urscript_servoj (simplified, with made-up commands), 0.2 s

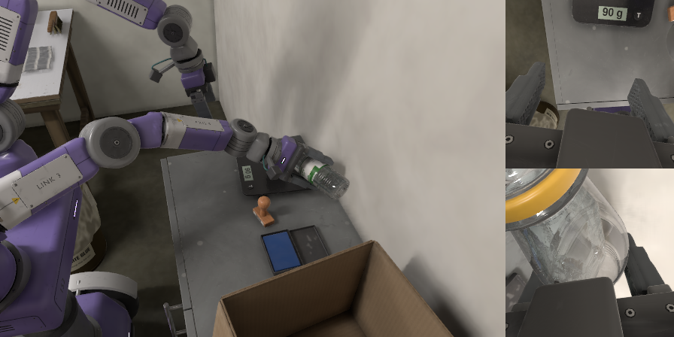R joints -41 92 -48 43 -48 30 -13, 751 49 113, 87 -27 -42, 48 23 85, 65. L joints 6 20 5 101 -26 47 3, 501 235 213, 25 -4 -97, -16 -99 0, 94. Torso joints 194. Camera 440 -600 778, 15 72 -68, 98 -20 1
right: servoj([-0.7108, 1.5993, -0.8382, 0.7584, -0.8386, 0.5175, -0.2310])
right: rq_move(78)
left: servoj([0.1028, 0.3404, 0.0928, 1.7670, -0.4562, 0.8161, 0.0512])
left: rq_move(0)
set_torso([0.194])

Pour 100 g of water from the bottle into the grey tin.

right: servoj([-0.7146, 1.5992, -0.8422, 0.7624, -0.8404, 0.5168, -0.2265])
right: rq_move(82)
left: servoj([0.1028, 0.3396, 0.0928, 1.7681, -0.4562, 0.8157, 0.0514])
